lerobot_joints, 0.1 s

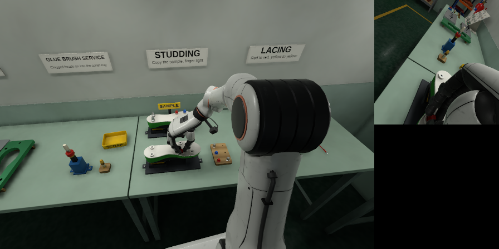R joints 11 13 112 23 72 -131, 536 46 145, -1 -1 -100, 22 98 -1, 5, tips 20 52 176, 34 77 178, 9 79 178, -14 57 89, -30 56 80. Torso joints 538. Base. Camera 23 137 761, 73 -17 -67, -22 -97 0
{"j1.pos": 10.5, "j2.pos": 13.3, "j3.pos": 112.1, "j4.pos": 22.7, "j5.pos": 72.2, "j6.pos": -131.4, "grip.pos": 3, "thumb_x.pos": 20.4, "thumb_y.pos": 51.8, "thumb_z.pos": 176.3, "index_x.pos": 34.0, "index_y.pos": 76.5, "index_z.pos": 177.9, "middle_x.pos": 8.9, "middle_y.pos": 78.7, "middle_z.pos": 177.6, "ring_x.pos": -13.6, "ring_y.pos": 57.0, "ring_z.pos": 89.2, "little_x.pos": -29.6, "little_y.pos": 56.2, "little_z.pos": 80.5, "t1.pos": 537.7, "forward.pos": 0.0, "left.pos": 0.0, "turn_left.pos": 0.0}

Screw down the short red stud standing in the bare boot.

{"j1.pos": 9.8, "j2.pos": 4.8, "j3.pos": 122.9, "j4.pos": 34.8, "j5.pos": 52.4, "j6.pos": -109.9, "grip.pos": 0, "thumb_x.pos": 22.4, "thumb_y.pos": 62.8, "thumb_z.pos": 173.3, "index_x.pos": 32.9, "index_y.pos": 71.9, "index_z.pos": 175.9, "middle_x.pos": 8.8, "middle_y.pos": 73.6, "middle_z.pos": 175.4, "ring_x.pos": -13.6, "ring_y.pos": 57.0, "ring_z.pos": 85.2, "little_x.pos": -28.6, "little_y.pos": 56.6, "little_z.pos": 77.5, "t1.pos": 537.6, "forward.pos": -0.1, "left.pos": -0.1, "turn_left.pos": 0.0}
